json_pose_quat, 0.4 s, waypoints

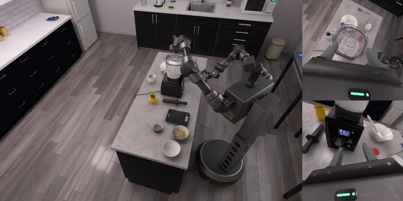R 584 14 208, 72 52 -46, 69 -58 43, 58. L 687 215 549, 51 -39 -77, -61 -79 0, 85. Base. Camera -440 1187 1490, 58 -35 -73, -55 -83 -4
{"right": {"position": [0.584, 0.014, 0.208], "rotation": [0.031, -0.722, -0.458, -0.517], "gripper": 0.058}, "left": {"position": [0.687, 0.215, 0.549], "rotation": [0.109, 0.890, -0.304, 0.322], "gripper": 0.085}, "base": [0.000, 0.000, 0.000]}

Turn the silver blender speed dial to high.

{"right": {"position": [0.584, 0.093, 0.094], "rotation": [0.051, -0.617, -0.428, -0.659]}}
